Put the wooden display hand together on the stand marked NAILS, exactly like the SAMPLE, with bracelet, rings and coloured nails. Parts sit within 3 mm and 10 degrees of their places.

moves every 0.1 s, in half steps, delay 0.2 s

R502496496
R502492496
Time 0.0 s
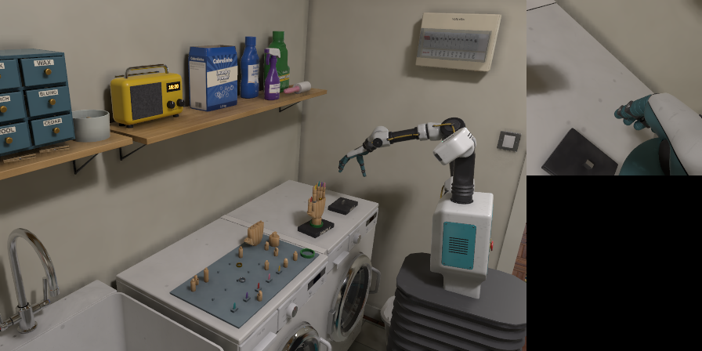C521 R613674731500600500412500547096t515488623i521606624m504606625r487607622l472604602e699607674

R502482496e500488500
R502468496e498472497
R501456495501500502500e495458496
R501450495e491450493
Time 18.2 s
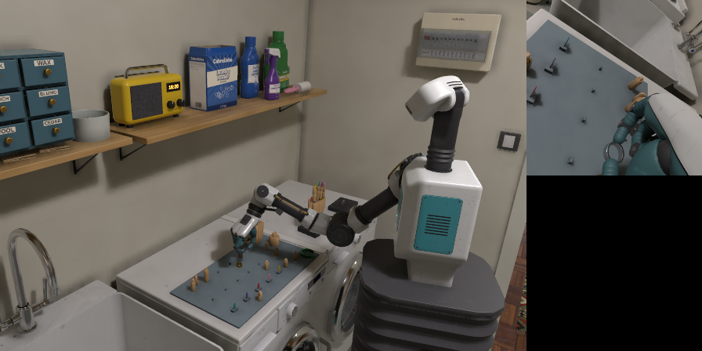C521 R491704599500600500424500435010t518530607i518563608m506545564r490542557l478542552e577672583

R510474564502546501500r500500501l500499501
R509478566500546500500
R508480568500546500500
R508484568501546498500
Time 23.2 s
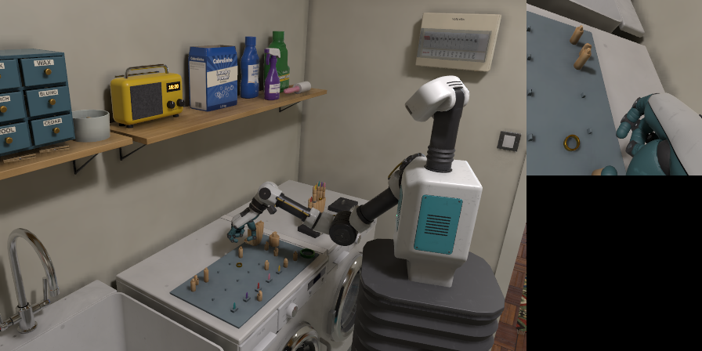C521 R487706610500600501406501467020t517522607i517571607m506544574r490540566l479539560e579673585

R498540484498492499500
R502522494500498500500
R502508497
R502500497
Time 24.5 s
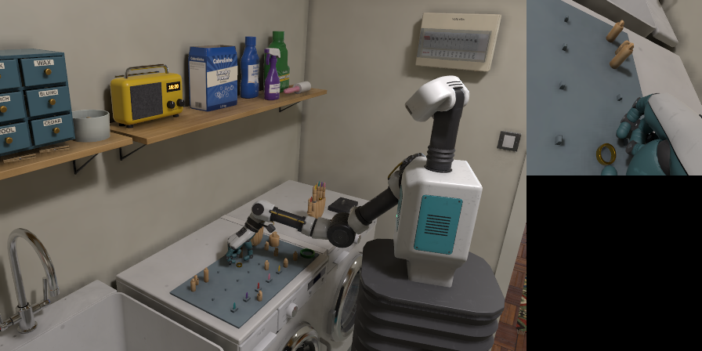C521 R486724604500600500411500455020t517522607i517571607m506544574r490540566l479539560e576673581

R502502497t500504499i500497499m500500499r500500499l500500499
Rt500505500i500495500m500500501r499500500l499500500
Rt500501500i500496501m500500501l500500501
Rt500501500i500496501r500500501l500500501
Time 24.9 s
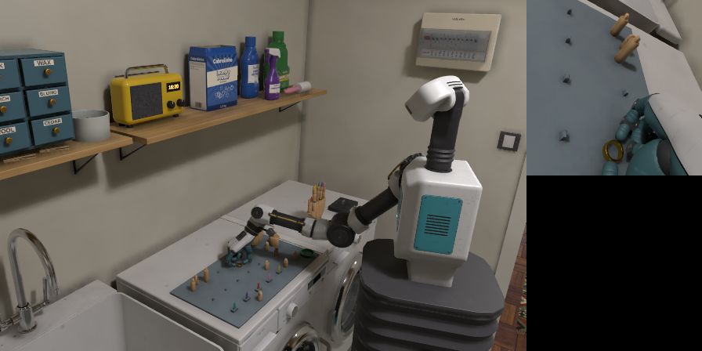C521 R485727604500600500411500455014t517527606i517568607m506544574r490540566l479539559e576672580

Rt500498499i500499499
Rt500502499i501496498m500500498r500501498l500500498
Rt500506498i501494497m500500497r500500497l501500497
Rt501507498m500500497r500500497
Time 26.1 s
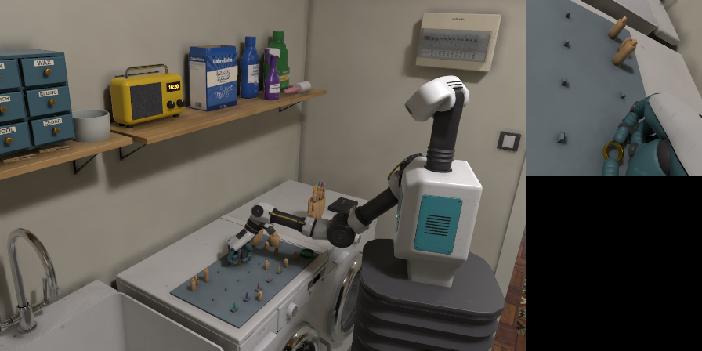C521 R486724604500600500411500455009t518530606i518563607m506544567r490540559l479540554e576673581

R520432549500522500500r500501499
R524440559500528500500
R525448564500530500500
R525456567500530500500r499501499l500501500
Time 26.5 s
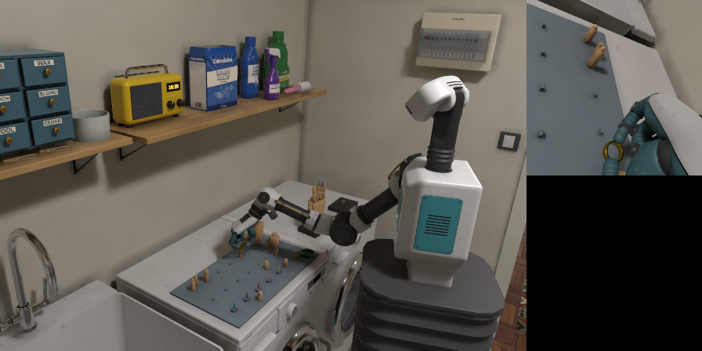C521 R488709612500600500406500465009t518530606i518563608m506545563r490541557l478541551e579673585

R527464568500532500500
R529468569500532500500
R529474569500532500500
R527478571500532500500
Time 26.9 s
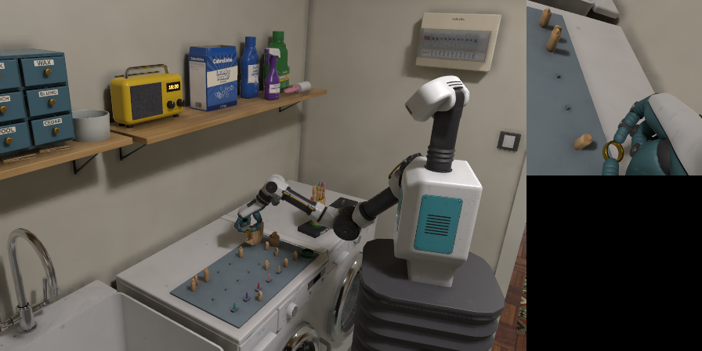C521 R494700626500600500401500487009t518530606i518563608m506545563r490542556l478542551e584672594

R529488569501532498500
R529500569501532498500
R523510556502526501500
R515520532502516501500
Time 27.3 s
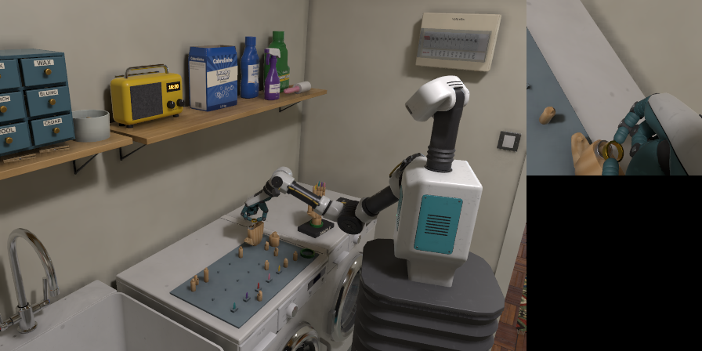C521 R499697642500600500401500511009t518530606i518563608m506545563r490542556l478542551e589670601

R507520512
R502512501500502500500
hold
hold
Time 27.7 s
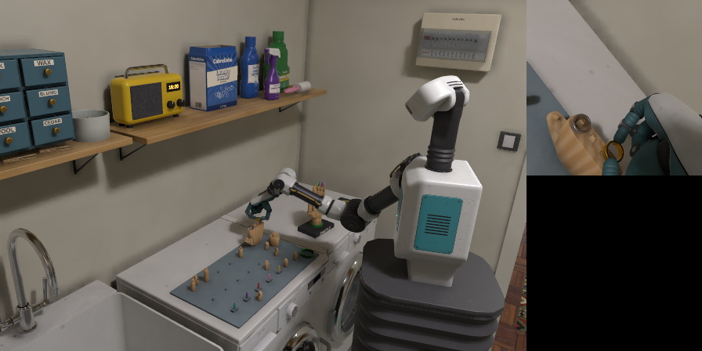C521 R503701650500600500403500524009t518530606i518563608m506545563r490542556l478542551e592670603

R502496497
hold
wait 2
R499498497499500497500
R498500496501500496500
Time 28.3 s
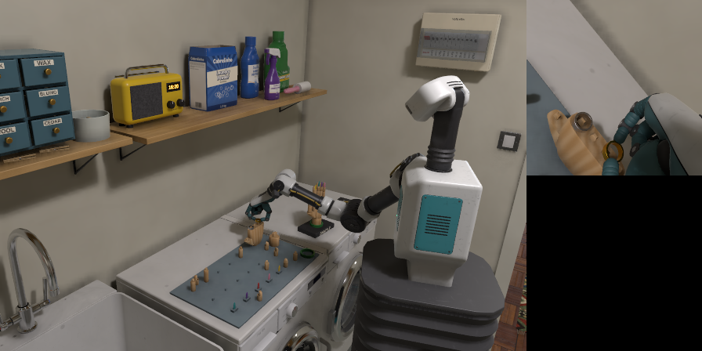C521 R503702650500600500403500524009t518530606i518563608m506545563r490542556l478542551e592670603

R498502496
R501504496
R502504497
R504506498
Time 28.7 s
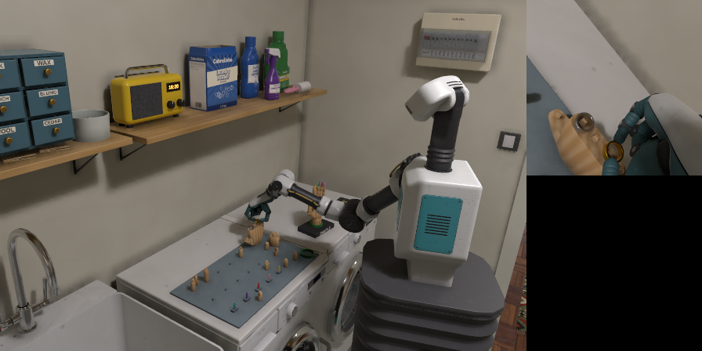C521 R502703650502600500403502524009t518530606i518563608m506545563r490542556l478542551e590669603

R503508499
R501510498
hold
hold
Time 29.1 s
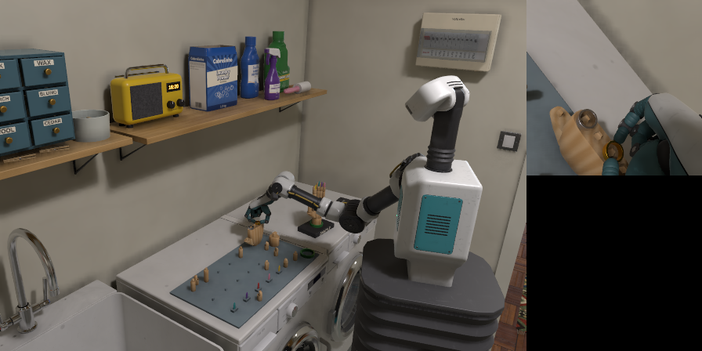C521 R502705650502600500403502524009t518530606i518563608m506545563r490542556l478542551e590670602

hold
R502498497
R503496495
hold
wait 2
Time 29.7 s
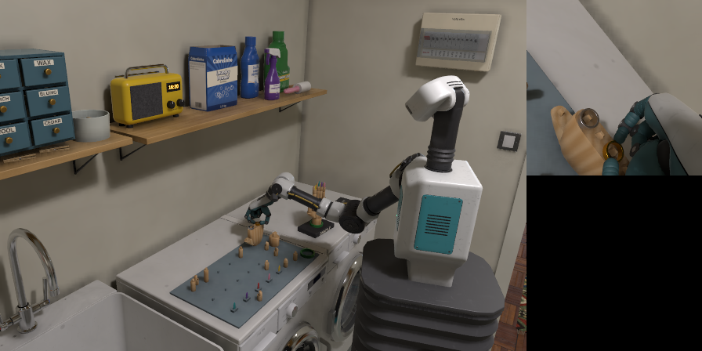C521 R502705650502600500403502524009t518530606i518563608m506545563r490542556l478542551e591670602

Rt500503499i501496498
R499494497t501500500i500499500
Rt500498500i500502500
Rt499495501i499504500
Rt499494500i499506500m500499503r500499502l500499501
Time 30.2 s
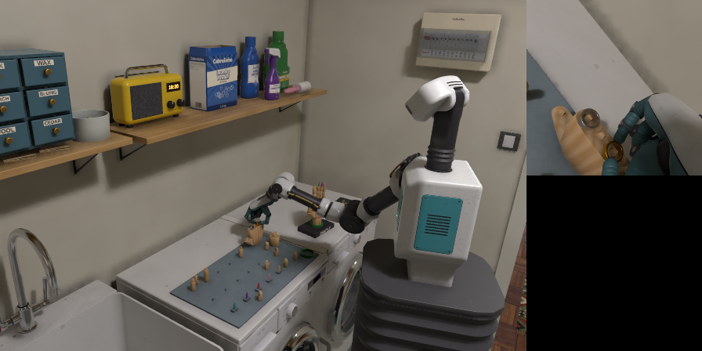C521 R502705650502600500403502524010t518530607i518564608m506545563r490542556l478542551e591670602

Rt499496500m500499506r501497503l501498505
Rm500500506r500499506l500499503
Rm500500506r500499504l501498503
Rt500501500m500500505l501498503
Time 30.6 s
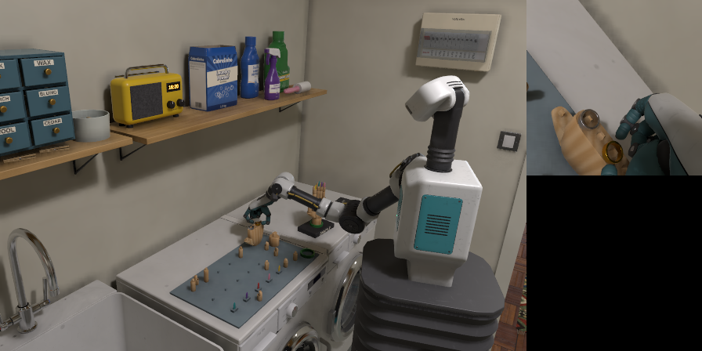C521 R502705650502600500403502524018t517524607i517570608m506544567r490540559l478540554e590670602

Rm500500504r500500502
Rr500500502
Rr500500502l500500502
Rm500500501r500500502
Rr500500502
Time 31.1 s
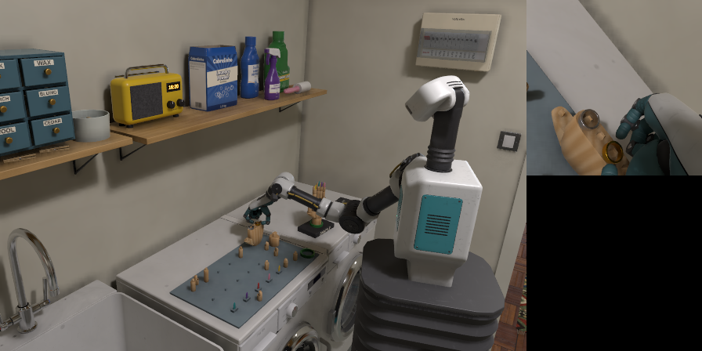C521 R502705650502600500403502524018t517524607i517570608m506544574r490540564l479538558e590670602

R502494497l500501501
R502484497
R504476498
R501478498500500500500
hold
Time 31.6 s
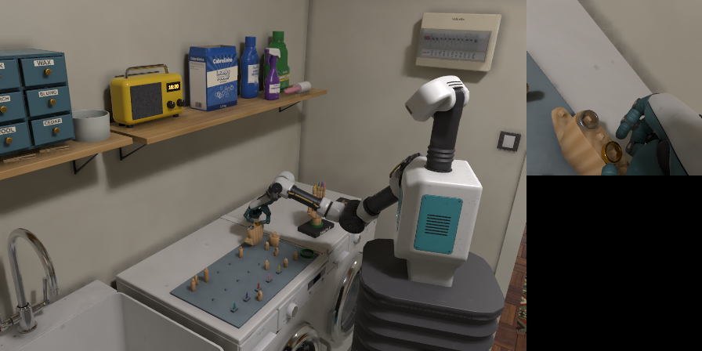C521 R502704649502600500403502524017t517525607i517570608m506544574r490540566l478539560e591670602

hold
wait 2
Rt500499501i500501502
Rt501494508i500508510m499501511
Rt501482516i502521516m498513533
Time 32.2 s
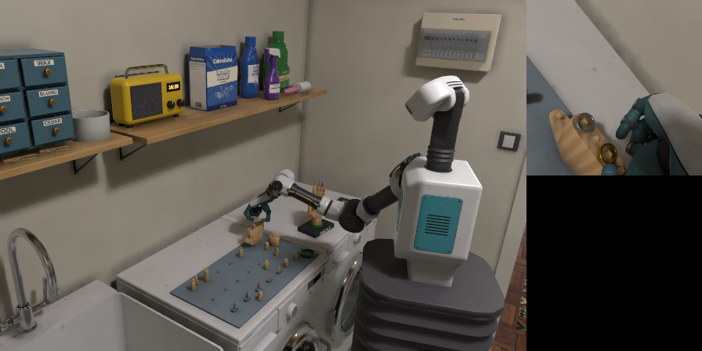C521 R502702650502600500403502524018t517525607i517570608m506544574r490540566l478539560e590669603

Rt501472515i503530512m499543547
Rt498472507i505524504m501557536
Rt498483501i506512500m502546515
Rt498493499i504504500m502524501
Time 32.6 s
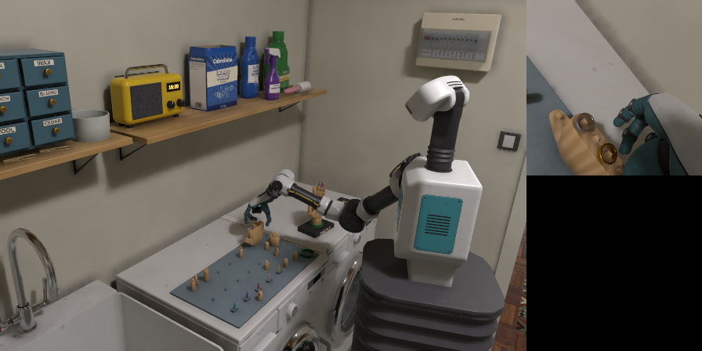C521 R502702650502600500403502524069t518501624i519599625m504571620r490540566l478539560e590669603

Rt499497499
hold
R503490495500502500500t499515501i500489501m500488500
R509478489500508500500t499516501i500488500
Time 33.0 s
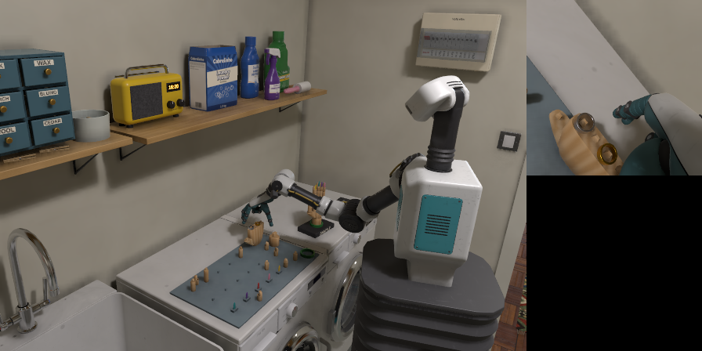C521 R502702650502600500403502524096t516489623i523605625m507606625r490540566l478539560e590669603

R517470478500518500500t500514501i500489500m500488500
R526472464500530500500t500511500i500490500m500488500
R535478454502540501500t500514500i500488500m500488500
R539488449502546501500t500513500i500489500m500488500
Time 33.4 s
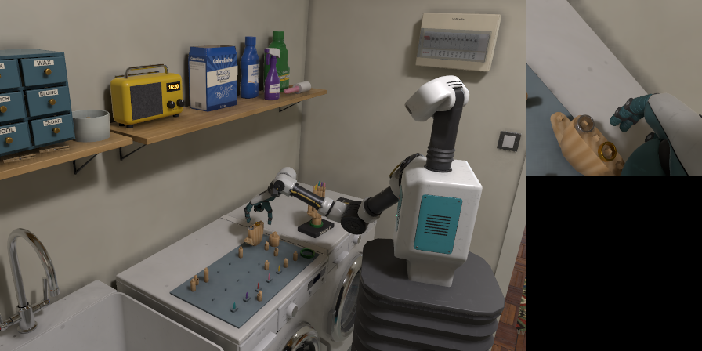C521 R504698647502600499406502533072t515505625i523591625m507592625r490540566l478539560e592671602

R539496449500546500500t500510500i500489500m500488500
R539502449500544500500t500509500i500488500m500488500
R538508450500544500500t500501500i500498500m500499500
R538516450500546500500t501507498i500496499m500496499r500500498l501500498
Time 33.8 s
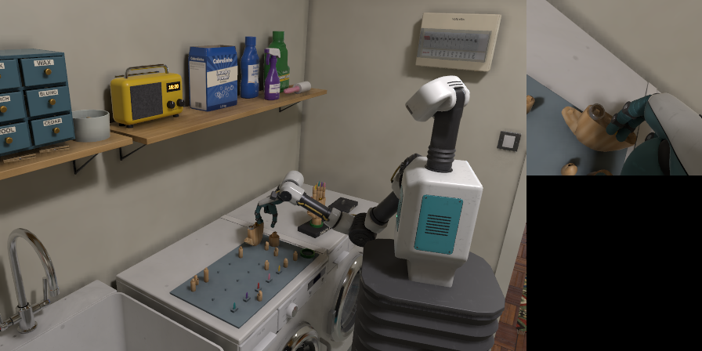C521 R512697637501600499421501561041t515520625i523576626m507576626r490540566l478539560e598679594

R535526451500542500500t500501499m500498499r500501500l501500500
R533540454501538498500t500506499i500494499m500494499r500500499l500500499
R525546466501528498500t500499501i500498501m500498501r500500501l500500501
R512542482500514500500t500502500i500499500m500499500
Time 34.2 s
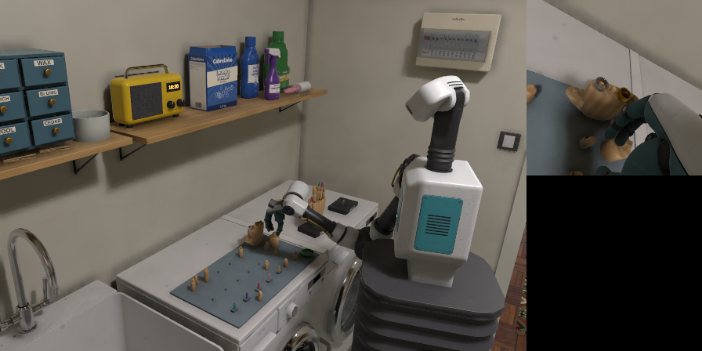C521 R520701627500600499444500583030t515525624i523570625m507571625r490540565l479539559e600686580

R503530495t500497500i500501500m500501500
R500516500t500499500m499500500
hold
R499500497m500499500
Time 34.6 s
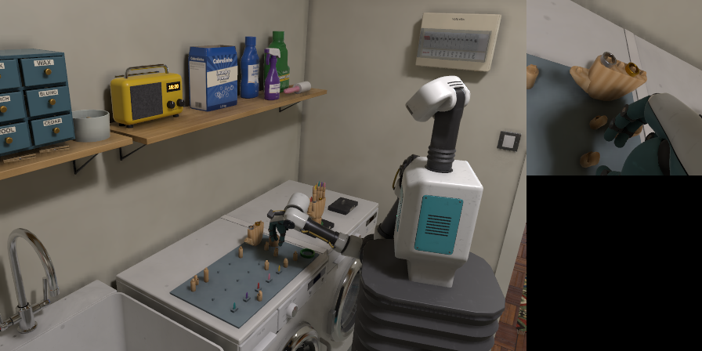C521 R522710624500600499452500588029t515525624i523569625m507569625r490540566l479539560e603688572

hold
hold
hold
R499502497500494500500
R498512496502486501500
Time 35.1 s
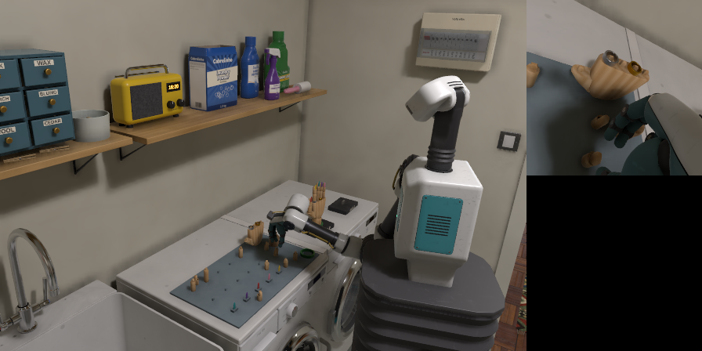C521 R522710624500600499452500588029t515525624i523569625m506569625r490540566l479539560e603688572

R499530494502488501500
R501544496500494500500t500504500i500496500m500496500
R501542498
R501530498i500496500m500496500
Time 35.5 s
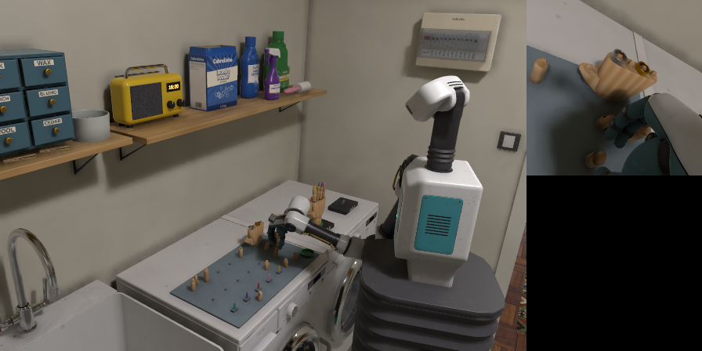C521 R521714624500600500446500584029t515525624i523569625m506569625r490540566l479539560e605689572

R501516498t500503500i500496500m500496500
Rt500503500i500496500m500496500
Rt500503500i500496500m500495500
Rt500503500i500496500m500495500
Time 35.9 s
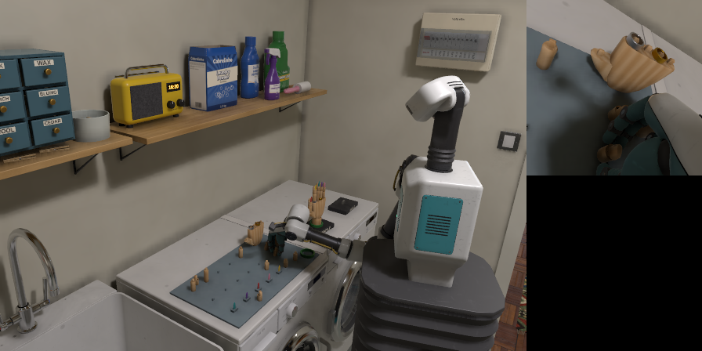C521 R522721624500600500445500584020t515529624i523564625m506564625r490540566l479539560e607690571

Rt500503500i500496500m500495500
Rt500499500i500496500m500499500
Rt500502499i500499499m500499499
Rt500509498i499498499m500497498r500500498l500500498
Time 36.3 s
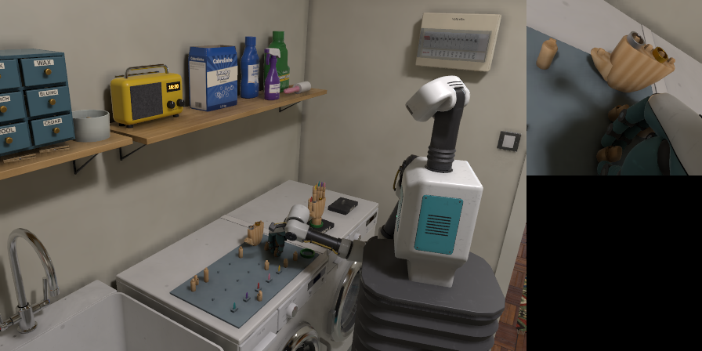C521 R522721624500600500445500584013t515532624i524560625m506558626r490540566l479539560e607690571

Rt501514496i499497498m500495497r500500497
R499486497t501510497i499497499m500496498r500500497l501500497
R502466497501498498500i499495499m499495499r500500497
R508450496500486500500r500500497l501501498
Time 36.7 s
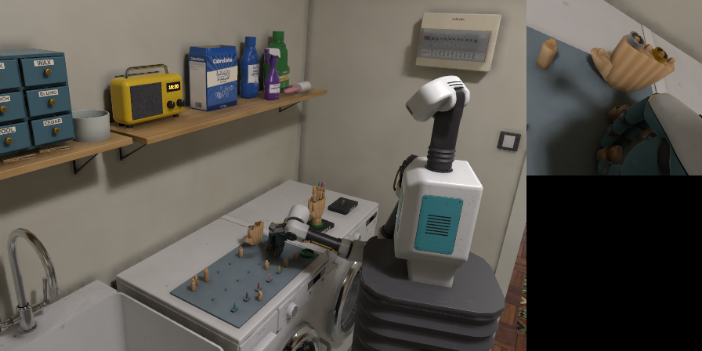C521 R522721624500600500445500584011t515533624i523559625m506558625r490540564l479539558e607690571

R519444493500468500500m500494498r500500497l500500498
R528452490500454500500
R535462487500446500500t500510497i499494498r500501497l500500498
R536470485500444500500t500511497l500501498
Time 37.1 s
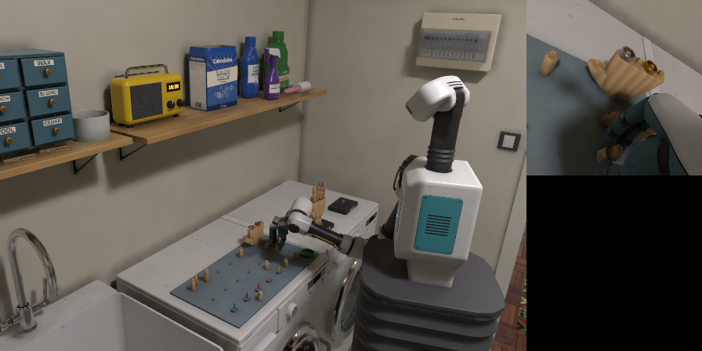C521 R523713623500600500437500577010t516533624i523559625m506558626r490540561l479540555e609689574

R534476484500442500500t501513497i499493498m499494497r500501498l500501498
R533480483498442499500r500501498l500501498
R534484484498442499500
R534490484497442501500
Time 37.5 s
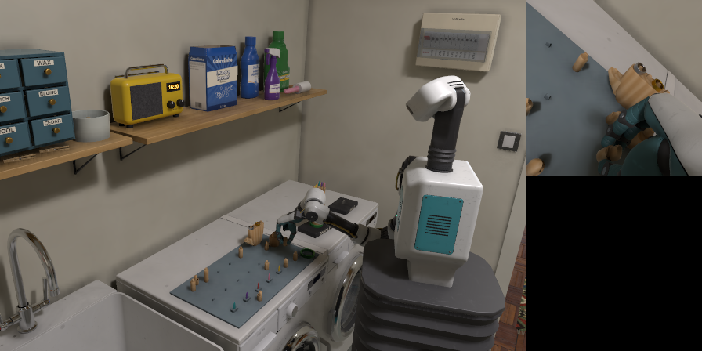C521 R531707621500600501411500547010t515533624i523559625m506557625r490541558l479540553e624686588

R534496484497442501500t501512496i499493497r499502499l500501499
R528502487497452501500
R517510492499468502500
R508514496499484502500
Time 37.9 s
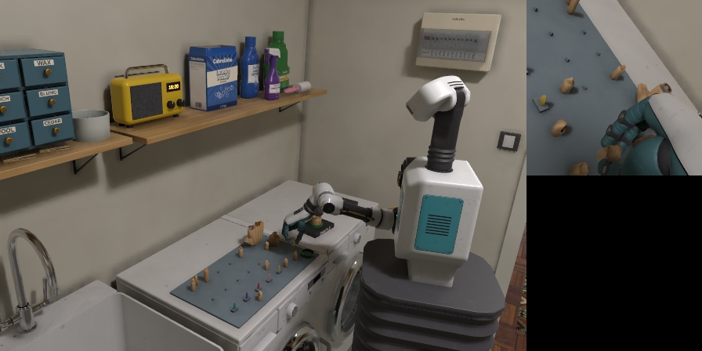C521 R538705618501600501400501506010t516534624i524559625m506557625r490542556l478541551e640673607

R502512497
R499506497498498499500
hold
hold
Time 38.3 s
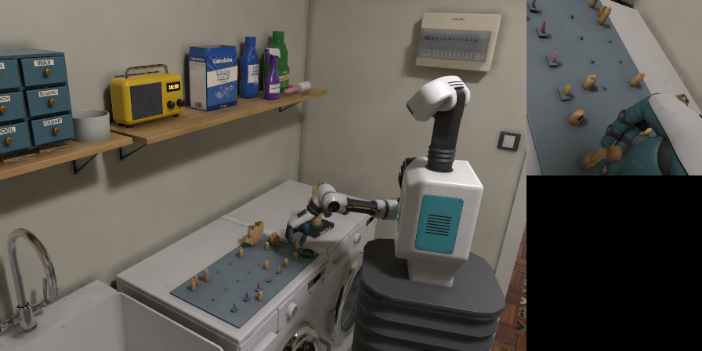C521 R541707617500600500400500491010t516533624i524559625m506557625r490543556l478542551e644667612

hold
hold
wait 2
R497498498
hold
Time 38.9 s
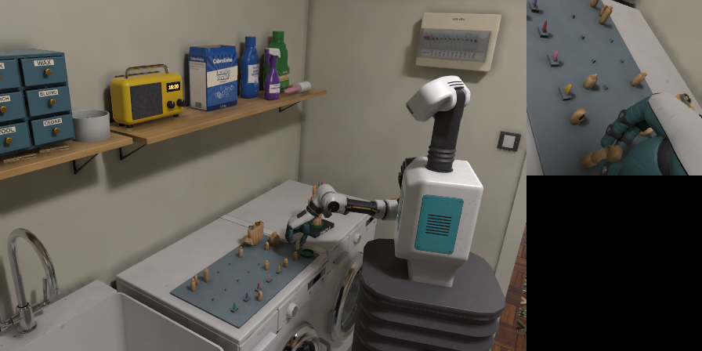C521 R541708617500600499400500490010t516534624i524559625m506557625r490543556l478542551e644667613

R497498498
hold
hold
hold
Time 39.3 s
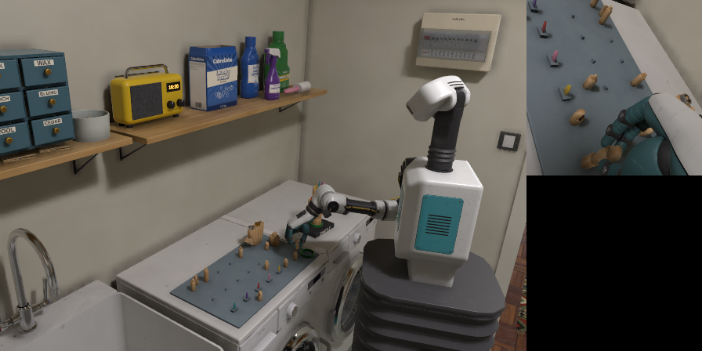C521 R540708617500600499400500490010t516534624i524559625m506557625r490543556l478542551e643668612

R497504498502494501500
R496508499501488503500
R496510499
R498512499500496500500
R499512497
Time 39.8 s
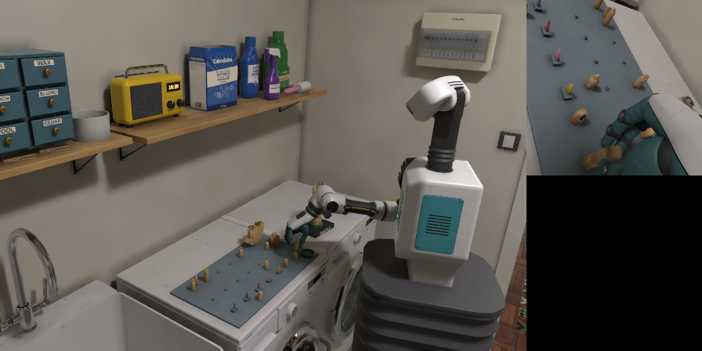C521 R540709617499600500401499486010t516534624i524559625m506557625r490543556l478542551e643668612

R499512497
R499512497
R499510497
hold
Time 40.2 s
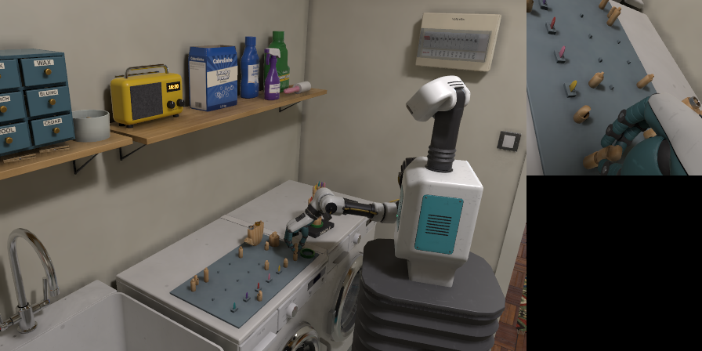C521 R540712617499600500401499484010t516534624i524559625m506557625r490543556l478542551e642670610

R498500499
hold
hold
Rt499508498i499496499m500497499
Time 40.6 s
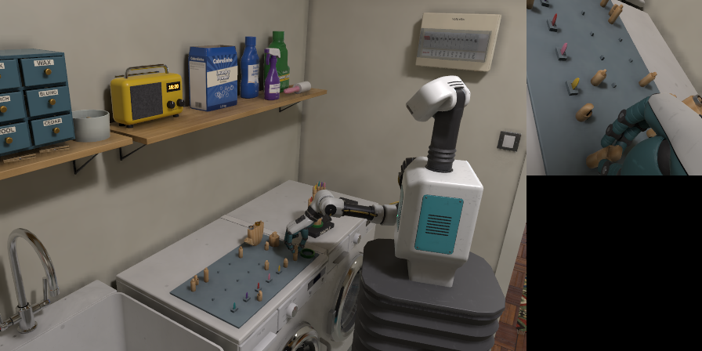C521 R540714617499600500401499484010t516533624i524559625m506557625r490543556l478542551e642671609

Rt500504498i499498499m500498499
R499496497t501500500i500499500m500499500
Rt500498500i500502500m500502500
Rt500497500i500504500m500504500
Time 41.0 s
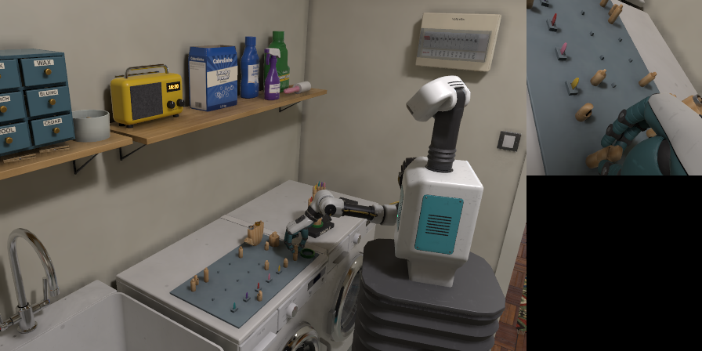C521 R540714617499600500401499484011t515533624i524559625m506558625r490543556l478542551e642671609

Rt500494500i500508500m500510500r500499502l500499501
Rt500495500i500506500r501496504l501497503
Rt500497500m500505500r500499505l500499504
R498496499r500499503l501499503
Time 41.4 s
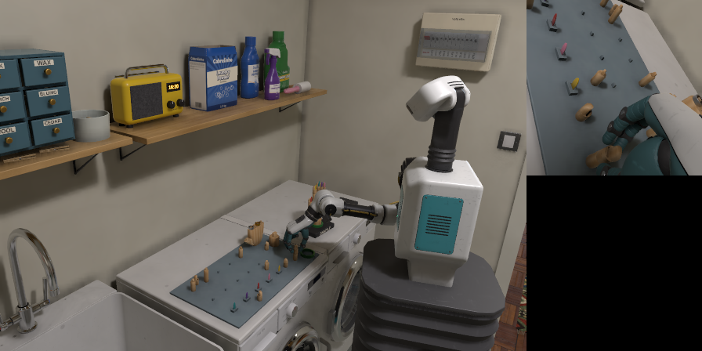C521 R540713617499600500401499484023t515528624i524565625m506565625r490542557l478541551e642671609

R498482499r500501505l501499505
R498466496t500499500i500502500m500502500
R492450490500494500500l500500504
R486446481500488500500r500500502
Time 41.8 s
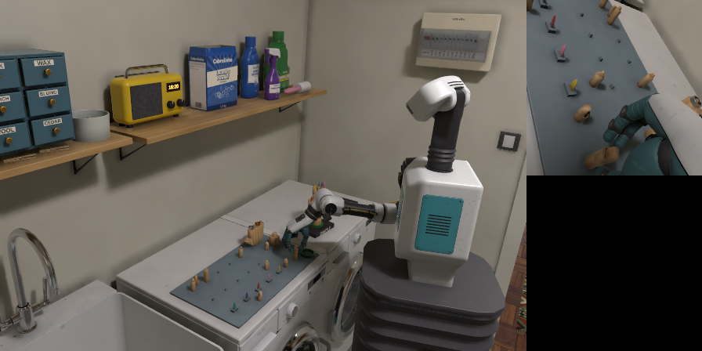C521 R540711617499600500401499484027t515526624i524567625m506567625r490541563l479539557e642670610

R476464467501478498500
R468488455501468498500r500499501
R463510451500464500500
R465522455500466500500
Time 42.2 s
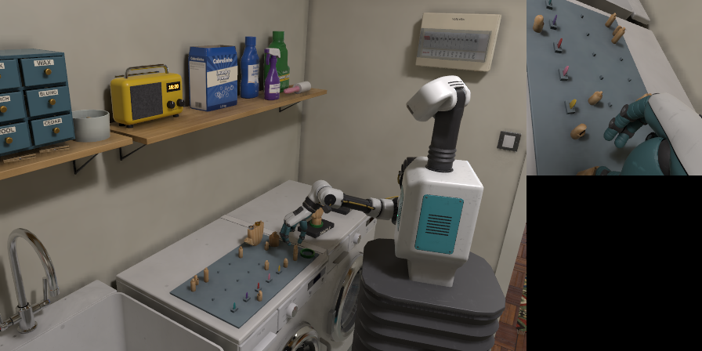C521 R537703612500600500404500473029t515525624i524569625m506569625r490541565l478539560e639669613

R478526468500478500500
R489522483500490500500
R497516493
R499508497
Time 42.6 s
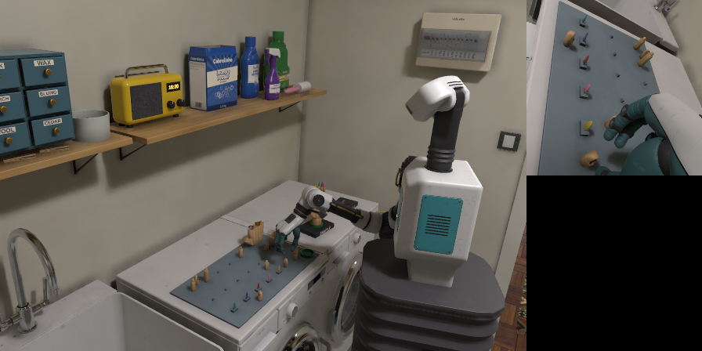C521 R531708605500600500411500454029t515525624i524569625m506569625r490540566l478539560e626679601

R501502498
hold
R499498497
hold
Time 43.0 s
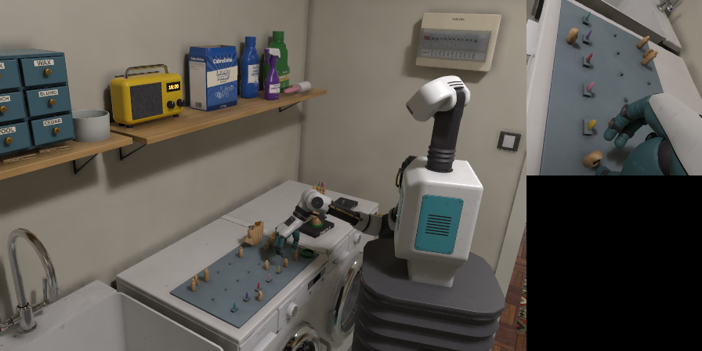C521 R530710605500600500411500454029t515525624i524569625m506569625r490540566l478539560e626681599

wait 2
R499510497
R498524496
R498536496
R499540497t500504500i500496500m500495500
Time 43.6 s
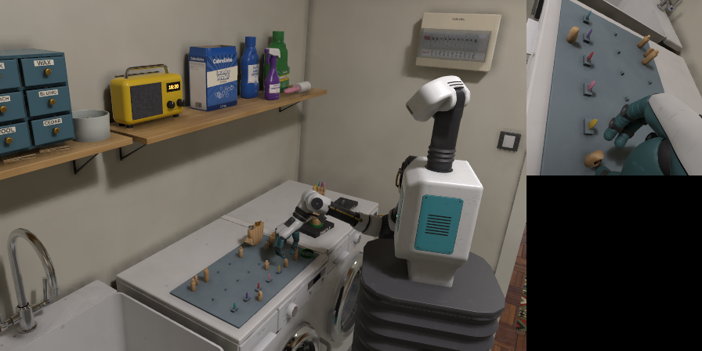C521 R530712604500600500411500454029t515525624i524569625m506569625r490540566l478539560e625681598

R501536498
R501526498t500504500i500496500m500495500
R499512497t500504500i500496500m500495500
Ri500496500m500495500
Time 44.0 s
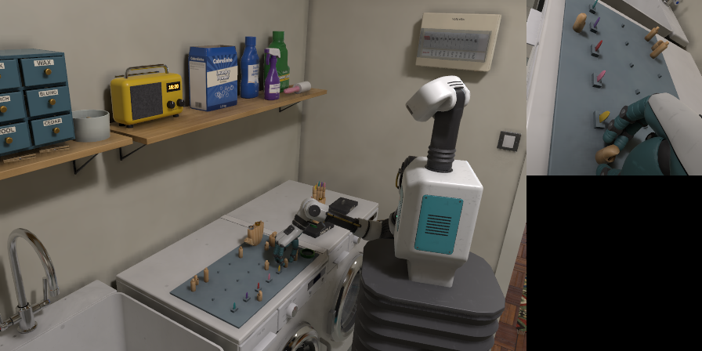C521 R530720604500600500411500454022t515529624i524565625m506565625r490540566l478539560e625683594

Rt499503500i500495500m500495500
Rt499504500i500495500m500495500
Rt500499500i500495500m500499500
Rt500499500i500495500
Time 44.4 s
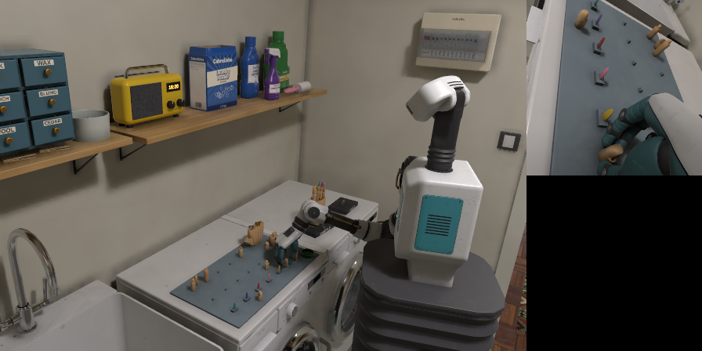C521 R530721604500600500411500454013t515532624i524560625m506560626r490540566l478539560e625684593

R500498500t500505499i500499500m500497499
Rt501512497i499498499m500494498r500500498l501500498
Rt501511497m500495498r500500497
R499488497t501510497i499496498m500495497l501500497
